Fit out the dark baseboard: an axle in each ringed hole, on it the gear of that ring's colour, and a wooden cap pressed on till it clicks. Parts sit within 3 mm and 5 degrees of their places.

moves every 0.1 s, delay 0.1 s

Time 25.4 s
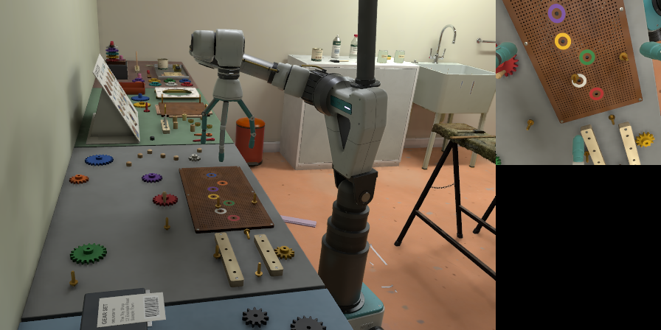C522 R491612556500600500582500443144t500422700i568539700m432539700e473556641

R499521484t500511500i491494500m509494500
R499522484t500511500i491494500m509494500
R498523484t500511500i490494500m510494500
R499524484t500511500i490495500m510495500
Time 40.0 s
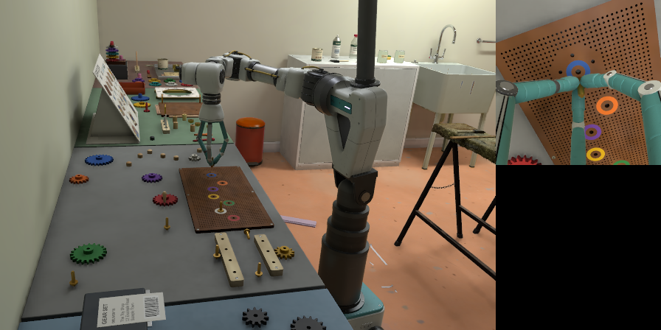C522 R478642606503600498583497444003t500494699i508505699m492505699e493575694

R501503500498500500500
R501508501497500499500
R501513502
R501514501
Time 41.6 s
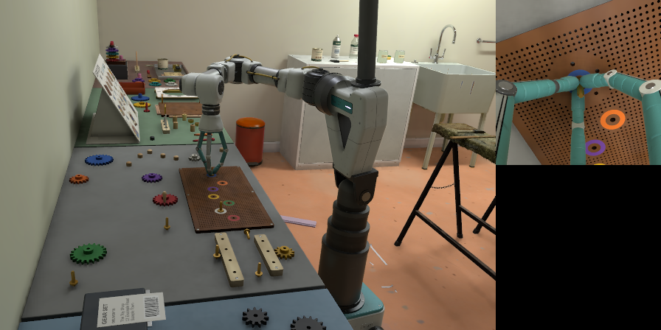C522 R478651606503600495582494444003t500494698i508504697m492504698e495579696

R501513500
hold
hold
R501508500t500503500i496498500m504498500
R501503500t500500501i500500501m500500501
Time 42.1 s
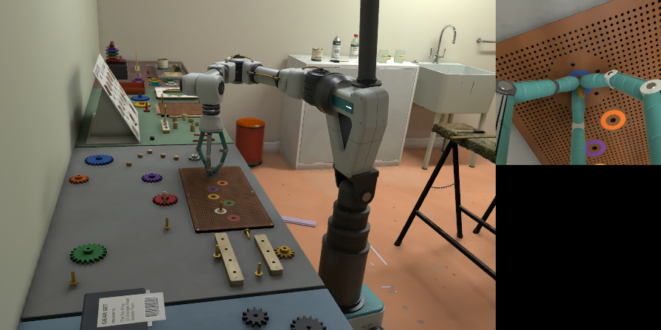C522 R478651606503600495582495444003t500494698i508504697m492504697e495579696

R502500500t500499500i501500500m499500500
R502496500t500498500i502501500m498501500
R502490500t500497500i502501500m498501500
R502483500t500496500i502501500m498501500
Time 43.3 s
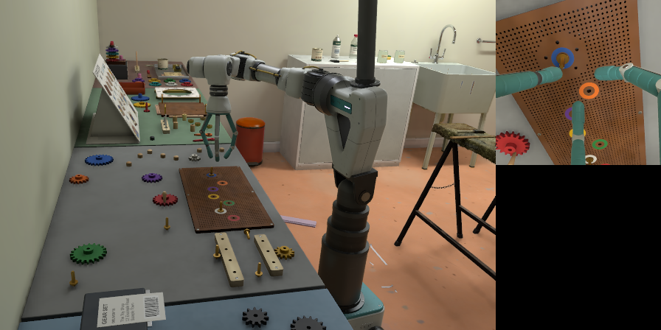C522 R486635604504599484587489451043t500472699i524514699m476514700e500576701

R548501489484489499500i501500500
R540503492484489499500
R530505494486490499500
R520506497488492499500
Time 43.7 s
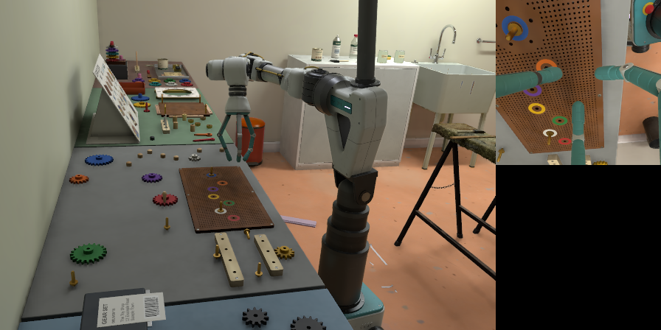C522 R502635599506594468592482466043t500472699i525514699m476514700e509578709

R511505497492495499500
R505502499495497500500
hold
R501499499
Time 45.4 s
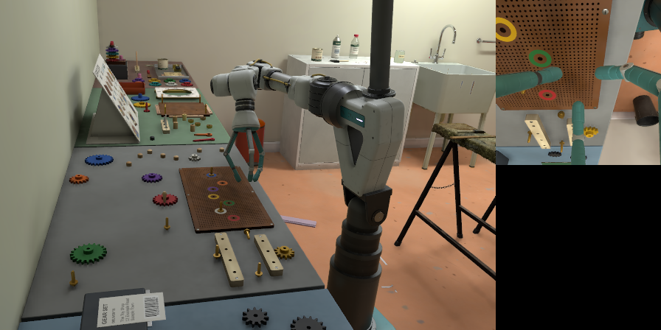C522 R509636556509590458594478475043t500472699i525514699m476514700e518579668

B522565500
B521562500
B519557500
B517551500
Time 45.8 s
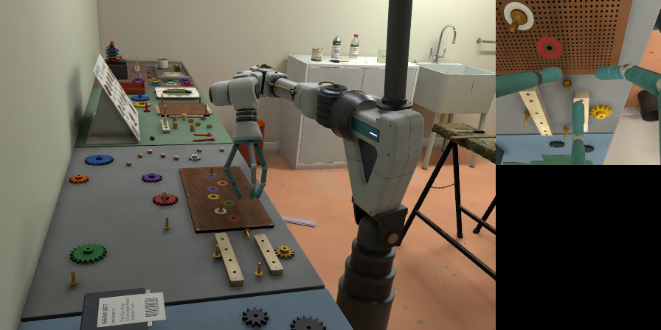C522 R511636528509590458594478475043t500472699i525514699m476514700e520579642

B514542500
B511533500
B507523500
B504512500
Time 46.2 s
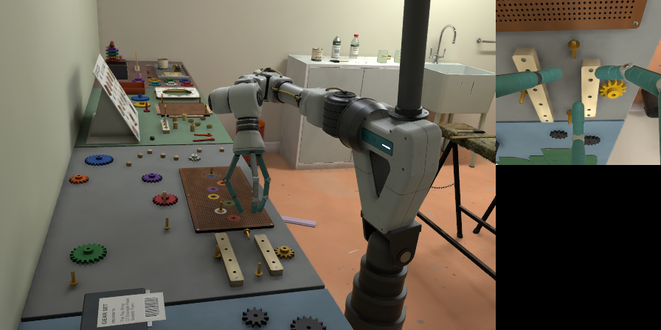C522 R511636510509590458594478475043t500472699i525514699m476514700e522579628

hold
hold
hold
hold
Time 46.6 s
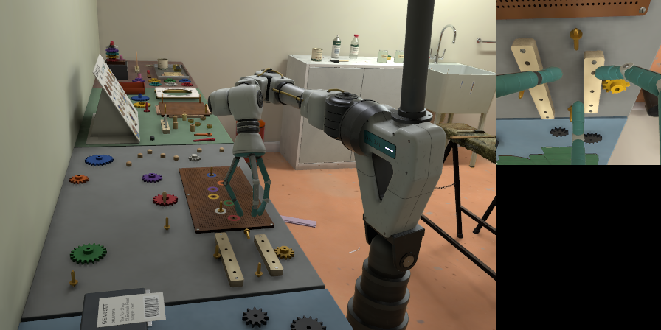C522 R511636509510590457594478475043t500472699i525514699m476514700e522579627

hold
hold
hold
hold
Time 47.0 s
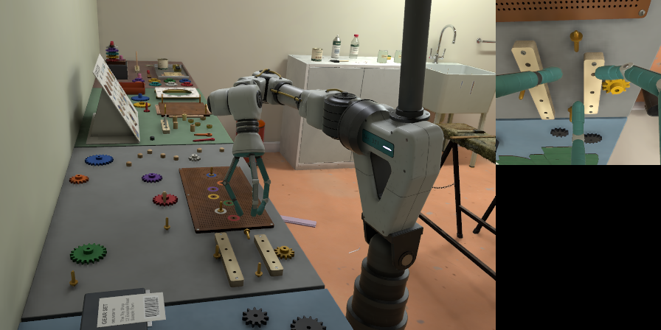C522 R511636509510590457594478475043t500472699i525514699m476514700e521579626

hold
R501500500
R500503502
R499508504
R499515505
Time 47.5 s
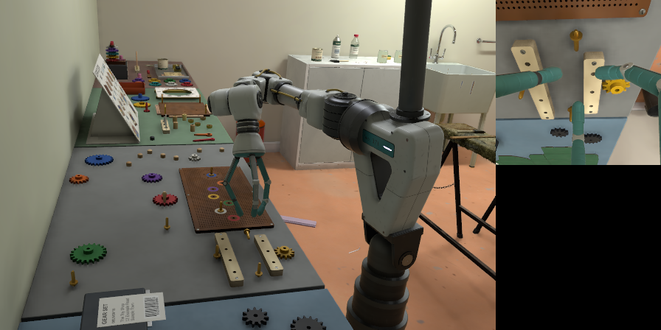C522 R511637509509590457594478475043t500472699i525514699m476514700e522579626

R499520504
R500520502
R500515500
R501509499
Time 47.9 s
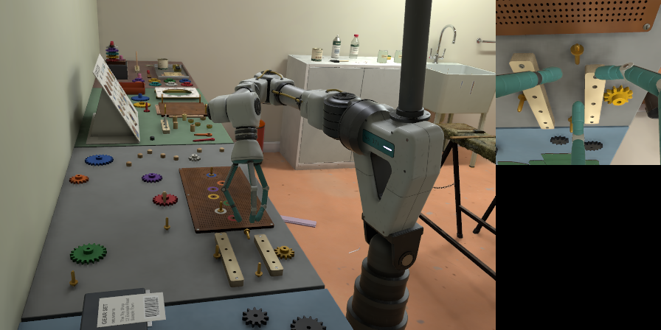C522 R510643511510590457594478475043t500472699i525514699m476514700e524580628

hold
hold
hold
hold
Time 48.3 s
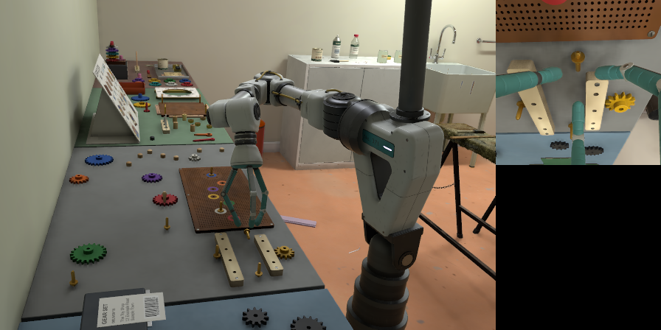C522 R510645511509590457594478475043t500473700i524514700m476514700e524580627

Rt500502501i498499501
hold
Rt500502501i498499501
Rt500503500i497499500
Rt500504500i497498500
Rt500504500i497498500
Rt500504500i497498500
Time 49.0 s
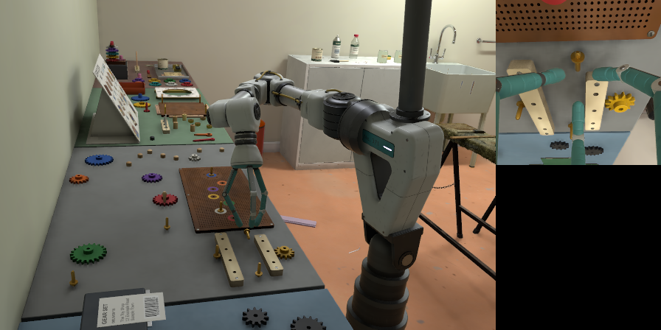C522 R510645511509590458594478475037t500477700i521512700m476514700e524580627

Rt500504500i496498500
Rt500505500i496498500
Rt500505499i496498500
Rt500504499i496498499
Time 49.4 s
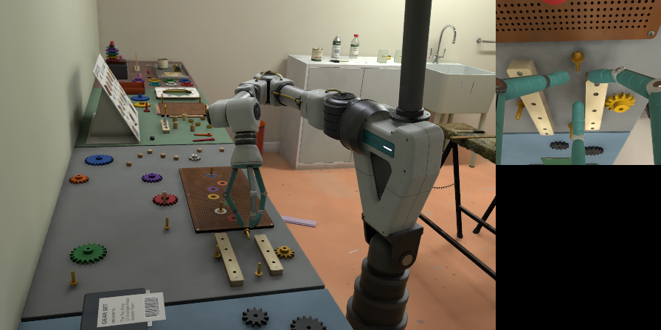C522 R510645511509590458594478475029t500483700i516509700m476514700e524580627

Ri496498499
hold
Rt500501500
R502501499
R501506499
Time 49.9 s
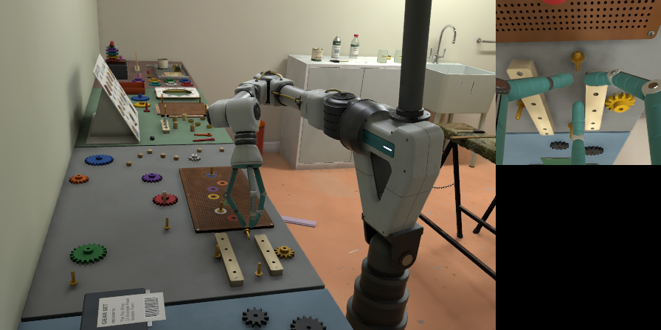C522 R510645511509590458594478475024t500487700i512507699m476514700e524580627

R501512500500499500500
R500516500
R501516499
R501514499
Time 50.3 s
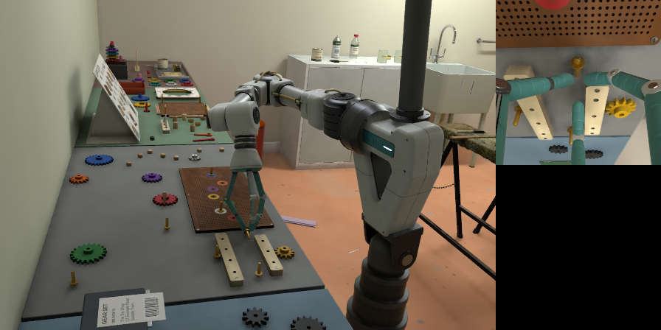C522 R510649511510590458595478476024t500487700i512507699m476514700e524581627

R502510499500499500500
hold
hold
Rt500499500
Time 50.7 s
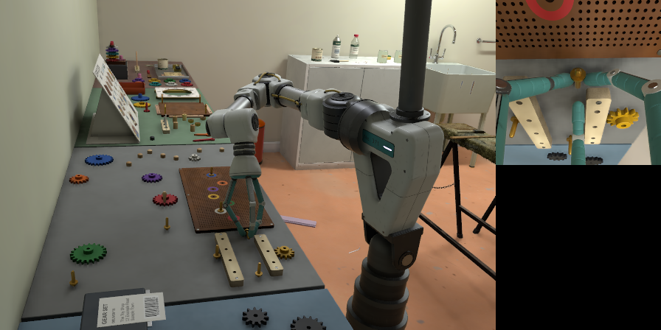C522 R510653511510590457595478477023t500487699i512507699m476514700e523581627

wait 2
Rt500502501i497498500
hold
R501500499i497498500
Rt500503500i496498499
Ri496497498
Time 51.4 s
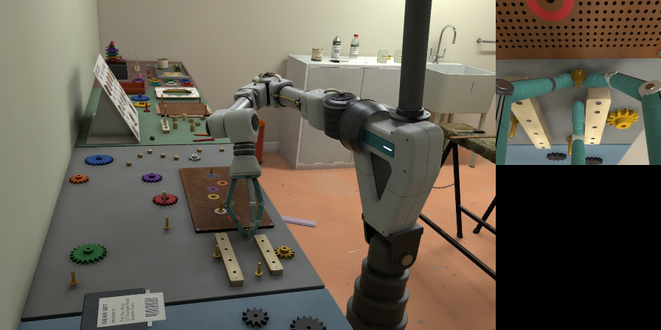C522 R510653511510590457595478477020t500489700i509506700m476514700e523581627

Rt500503500i496496498
R502500499i496495498
Rt500502500i497495499
hold
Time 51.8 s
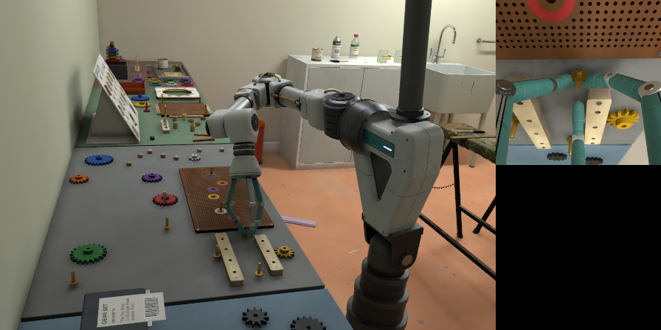C522 R510653511510590458595478477019t500490700i508505699m476514700e523581627

Ri497495498
hold
hold
Rt500501500
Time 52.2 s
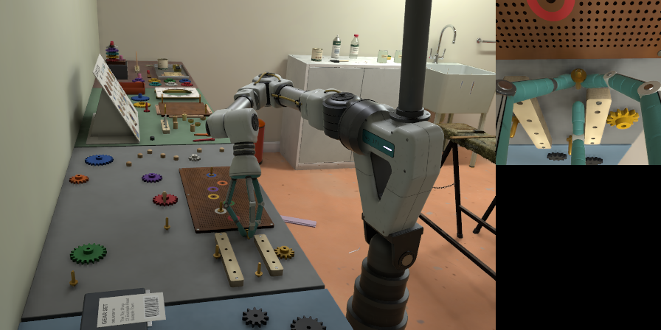C522 R510653511510590457595478477019t500490700i508505699m476514700e523581627

R502498499
R502495499
R502488499
R501479499
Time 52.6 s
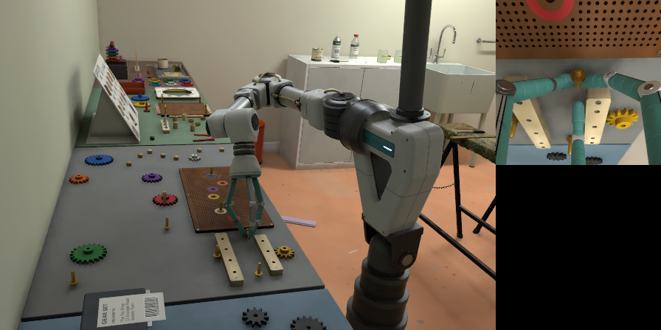C522 R510652511510590458595478477019t500489701i508504699m476514700e523581627

R500471499500501501500
R498466498500502500500i498496499
R488465495500504500500
R474466491500505500500i498497500
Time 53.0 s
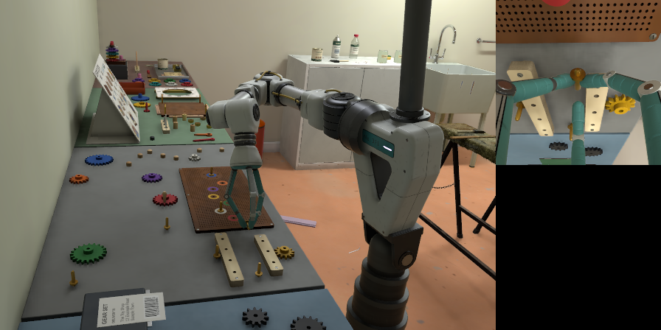C522 R510643511510590457594478475019t500489701i508504699m476514700e523580627

R460472487500506500500t500501500
R451481484500506500500
R446491482500506500500e474499481
R445500482500506500500
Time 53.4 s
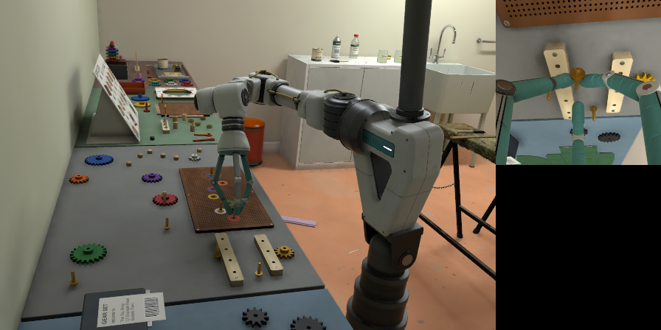C522 R496634507507590457593478469019t500488701i507504699m476514700e514580621

R447509483500507501500
R454519486500507501500
R466526489500507501500
R480529493500506501500
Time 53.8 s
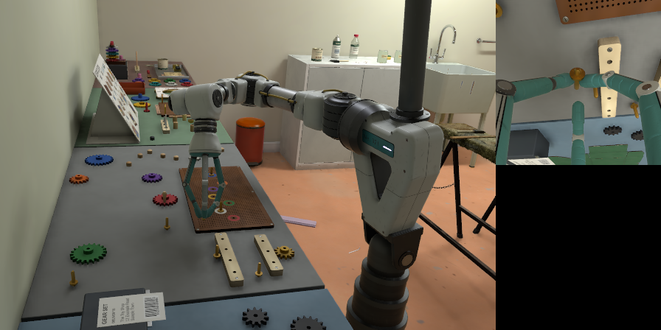C522 R478638502504590456590478462019t500488701i507504699m476514700e507581615

R491528497
R498525499
R501520499
R502516499
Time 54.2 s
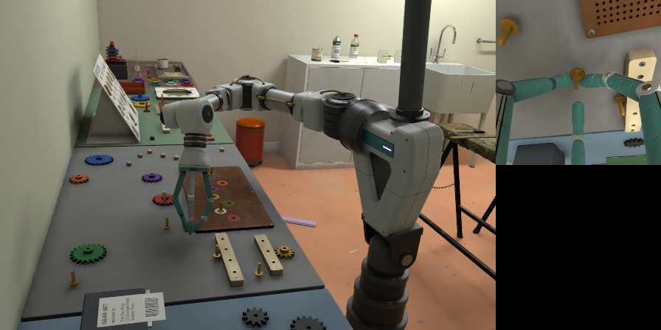C522 R474648501502590456588478459019t500488701i507504699m476514700e506584615

R502511499
R502507500
hold
hold
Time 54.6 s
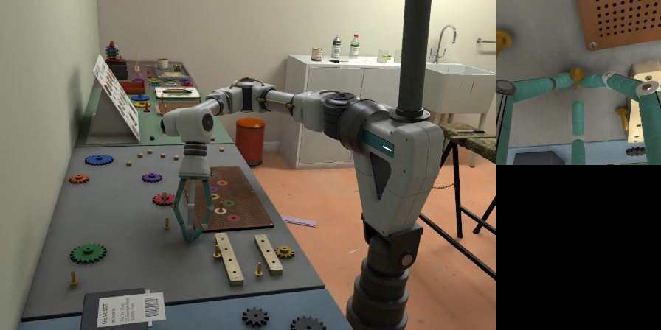C522 R474652501502590456588478459019t500488701i507504699m476514700e506584615

R501499499
hold
hold
hold
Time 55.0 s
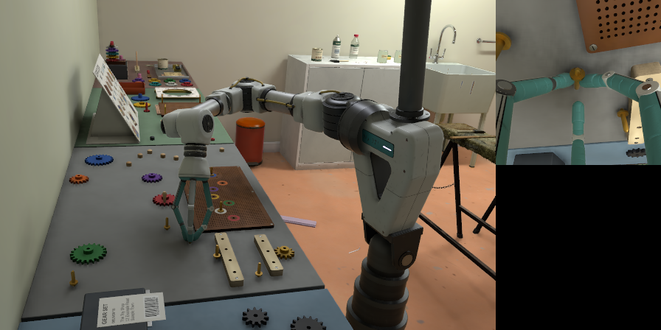C522 R474652501502590456588478459019t500488701i507504699m476514700e506584615

Ri496498499
Rt500501500i499499500
Rt500499500i501500500
Rt500498500i502500500m499501500
